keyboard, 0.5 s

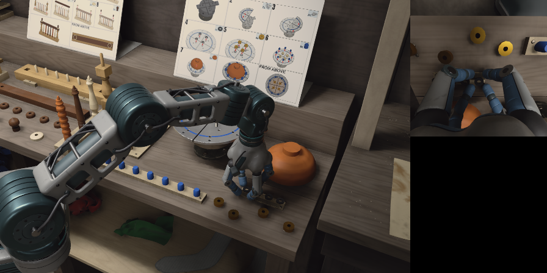R 112 763 796, 0 100 0, -31 0 95, 31, tips 0 -25 157, 25 0 157, 0 25 157, -25 0 157. Base. Camera 786, 0 60 80, 100 0 0

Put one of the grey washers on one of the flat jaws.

> x11 thumb 0 5 0 index -5 0 0 middle 0 -6 0 ring 4 0 0
